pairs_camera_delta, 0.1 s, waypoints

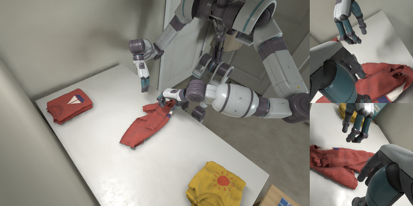R -69 -106 1077, -3 74 67, 22 66 -72, 38, tips 21 29 153, 30 87 155, 6 88 154. L 78 18 977, -13 64 76, 83 49 -27, 39, tips 21 -28 153, 30 -88 155, 6 -88 155. Base. Camera 841, 5 -68 -73

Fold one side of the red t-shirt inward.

R: position x=+0 y=+0 z=-1 grip=+1 thumb thumb_x=+0 thumb_y=+0 thumb_z=+0 index index_x=+0 index_y=+0 index_z=+0 middle middle_x=+0 middle_y=+0 middle_z=+0 | L: position x=-17 y=-7 z=+18 rotation rx=+0.1 ry=-0.6 rz=-0.5 grip=-1 thumb thumb_x=+0 thumb_y=-2 thumb_z=+0 index index_x=+0 index_y=+1 index_z=+0 middle middle_x=+0 middle_y=+1 middle_z=+0 | base forward=+0 left=+0 turn_left=+0.0
